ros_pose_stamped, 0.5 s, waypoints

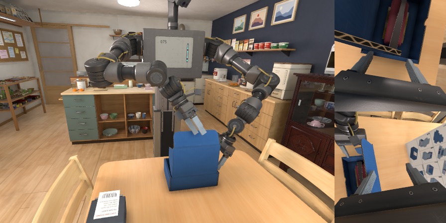R 551 30 1009, 35 51 -78, 90 3 43, 78. L 459 157 795, 1 -44 -90, -100 -3 0, 84. Base. Camera 1139 -186 1290, -94 14 -31, 14 99 2
right_pose: {position: {x: 0.5514, y: 0.0303, z: 1.0089}, orientation: {x: -0.615, y: -0.716, z: -0.328, w: 0.035}}
right_gripper: {position: 0.0783}
left_pose: {position: {x: 0.4587, y: 0.1572, z: 0.7953}, orientation: {x: 0.697, y: -0.680, z: 0.164, w: 0.157}}
left_gripper: {position: 0.0842}
base: {forward: 0.0000, left: 0.0000, turn_left: 0.000}

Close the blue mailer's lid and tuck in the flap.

right_pose: {position: {x: 0.4725, y: 0.0286, z: 0.9657}, orientation: {x: -0.620, y: -0.716, z: -0.320, w: 0.043}}
left_pose: {position: {x: 0.4580, y: 0.1590, z: 0.7825}, orientation: {x: 0.700, y: -0.681, z: 0.156, w: 0.149}}
left_gripper: {position: 0.0843}
